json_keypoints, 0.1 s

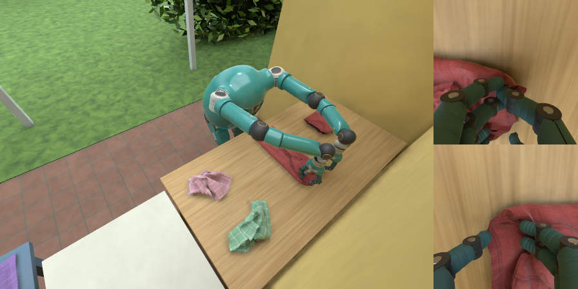R 674 -75 837, 1 1 -100, -100 2 -1, 34, tips 0 -26 145, 12 25 147, -12 26 147. L 681 37 848, 0 -13 -99, 100 -2 1, 0, tips 0 -3 143, 12 -10 147, -12 2 144. Base. Camera 822 -808 1763, -51 40 -76, 60 80 2
{"right": {"points": [672.7, -75.6, 957.1, 700.8, -75.0, 837.3, 646.3, -74.0, 837.0], "thumb": [0.0, -26.3, 145.0], "index": [11.5, 24.9, 146.6], "middle": [-11.5, 25.6, 147.1]}, "left": {"points": [681.0, 52.0, 966.8, 691.5, 36.5, 847.8, 671.5, 36.9, 847.7], "thumb": [0.0, -2.9, 142.8], "index": [11.5, -10.2, 146.6], "middle": [-11.5, 1.6, 143.8]}, "base": [0.0, 0.0, 0.000]}

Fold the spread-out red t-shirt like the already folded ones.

{"right": {"points": [671.2, -77.8, 950.2, 699.4, -77.3, 830.4, 644.9, -76.3, 830.0], "thumb": [0.0, -26.2, 145.0], "index": [11.5, 24.8, 146.6], "middle": [-11.5, 25.7, 147.0]}, "left": {"points": [680.9, 52.2, 966.8, 691.7, 36.7, 847.9, 671.3, 37.1, 847.7], "thumb": [0.0, -28.1, 123.5], "index": [11.5, 15.4, 133.3], "middle": [-11.5, 20.2, 132.2]}}
